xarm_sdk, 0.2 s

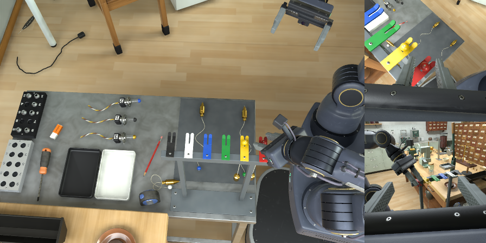R 276 -159 549, 25 97 -7, 97 -25 5, 110. L 303 96 415, 50 -40 -77, -62 -78 0, 34. Camera 370 551 1370, 15 -43 -89, -97 -24 -5
right.set_servo_cartesian([276.4, -159.1, 549.2, 142.3, -85.0, 113.4])
right.set_gripper_position(850)
left.set_servo_cartesian([303.0, 95.6, 415.2, 179.9, -39.8, -38.3])
left.set_gripper_position(263)

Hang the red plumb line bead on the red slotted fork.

right.set_servo_cartesian([276.5, -159.0, 549.2, 142.4, -85.0, 113.3])
